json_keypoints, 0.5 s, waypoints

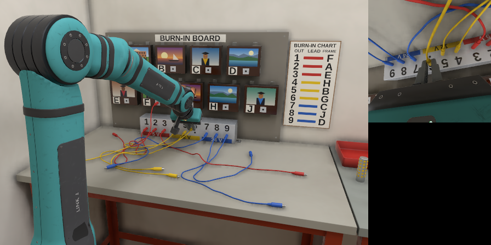R 765 21 876, 71 10 -70, -14 99 0, 11. Camera -325 -465 1277, 86 41 -30, 43 -90 -1
{"arm": {"points": [680.6, 9.3, 960.4, 767.6, 6.2, 876.4, 763.2, 36.4, 876.3]}}

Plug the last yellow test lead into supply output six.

{"arm": {"points": [690.2, 10.4, 931.7, 776.4, 12.5, 847.6, 773.5, 32.4, 847.6]}}
